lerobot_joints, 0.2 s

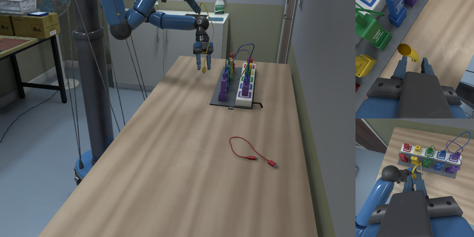R joints -38 5 139 -9 -105 8, 436 18 1205, 58 27 -77, 42 -91 0, 12. L joints -12 2 90 30 -75 -58, 482 18 928, 18 -53 -83, -93 -38 4, 40. Torso joints 835. Base. Camera 726 -1523 1478, -21 85 -48, 97 24 0
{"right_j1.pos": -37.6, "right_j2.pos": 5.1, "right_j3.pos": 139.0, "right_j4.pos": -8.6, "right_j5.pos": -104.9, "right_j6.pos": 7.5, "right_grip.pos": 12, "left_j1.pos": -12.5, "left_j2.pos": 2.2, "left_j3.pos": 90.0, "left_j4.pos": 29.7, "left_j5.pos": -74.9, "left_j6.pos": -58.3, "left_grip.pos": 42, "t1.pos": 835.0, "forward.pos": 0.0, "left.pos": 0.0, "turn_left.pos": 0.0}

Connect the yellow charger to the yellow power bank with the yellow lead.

{"right_j1.pos": -37.7, "right_j2.pos": 5.1, "right_j3.pos": 139.1, "right_j4.pos": -8.6, "right_j5.pos": -104.9, "right_j6.pos": 7.6, "right_grip.pos": 0, "left_j1.pos": -12.5, "left_j2.pos": 2.1, "left_j3.pos": 90.1, "left_j4.pos": 29.7, "left_j5.pos": -74.8, "left_j6.pos": -58.3, "left_grip.pos": 0, "t1.pos": 835.0, "forward.pos": 0.1, "left.pos": -0.1, "turn_left.pos": 0.0}
